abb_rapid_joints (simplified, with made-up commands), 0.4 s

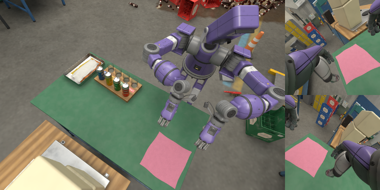R joints 125 20 -90 87 -115 80 -110, 601 -2 243, 1 0 -100, 100 0 1, 50, tips 15 15 125, 21 79 125, 4 79 125, -13 80 121. L joints 133 47 -101 97 73 -67 54, 602 193 243, 1 0 -100, -100 0 -1, 49, tips 15 -15 124, 21 -79 125, 4 -79 126, -13 -80 122. Torso joints 444. Base. Camera 982 10 1035, -48 -23 -85, -52 85 6
T_ROB_R: MoveAbsJ [124.7,20.1,-89.8,87.3,-115.4,79.9,-110.3], v10, fine, tool0;
T_ROB_R: g_MoveTo 49.5;
T_ROB_R: Set_thumb [15.4,14.6,124.7];
T_ROB_R: Set_index [20.9,79.1,125.3];
T_ROB_R: Set_middle [4.1,79.1,125.4];
T_ROB_R: Set_ring [-12.7,79.8,121.4];
T_ROB_L: MoveAbsJ [132.6,47.5,-100.6,96.9,72.6,-67.3,54.0], v10, fine, tool0;
T_ROB_L: g_MoveTo 49.4;
T_ROB_L: Set_thumb [14.9,-14.5,124.3];
T_ROB_L: Set_index [21.2,-79.0,125.3];
T_ROB_L: Set_middle [4.4,-79.0,125.7];
T_ROB_L: Set_ring [-12.9,-79.9,121.9];
Set_torso [443.6];
Set_base [0.0,0.0,0.0];

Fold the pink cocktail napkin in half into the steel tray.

T_ROB_R: g_MoveTo 49.3;
T_ROB_R: Set_thumb [15.4,15.2,124.7];
T_ROB_R: Set_index [20.9,78.7,125.3];
T_ROB_R: Set_middle [4.1,78.6,125.4];
T_ROB_L: MoveAbsJ [132.5,47.4,-100.6,96.8,72.6,-67.3,54.0], v30, fine, tool0;
T_ROB_L: g_MoveTo 49.3;
T_ROB_L: Set_thumb [15.0,-15.1,124.3];
T_ROB_L: Set_index [21.2,-78.7,125.2];
T_ROB_L: Set_middle [4.4,-78.7,125.7];
T_ROB_L: Set_ring [-13.0,-80.1,121.9];
Set_base [6.3,14.1,-0.4];
